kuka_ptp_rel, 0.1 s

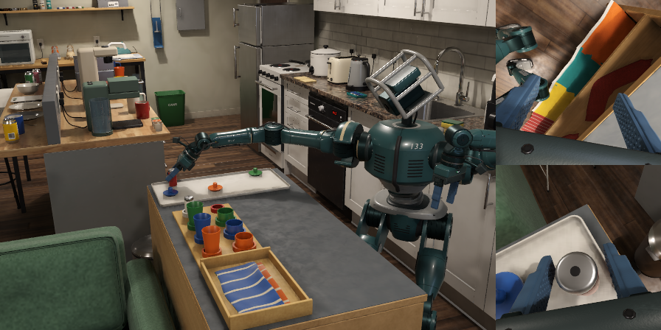R joints 78 95 -83 47 -99 44 17, 308 -902 47, 36 -61 -70, -86 -51 0, 53. L joints 130 54 -105 114 -62 90 -52, 388 204 164, 6 -10 -99, 93 -34 9, 80. Torso joints 266. Base. Camera 1986 420 811, -82 -46 -32, -48 88 -2

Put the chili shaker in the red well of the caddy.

R: GRIP(47.3)
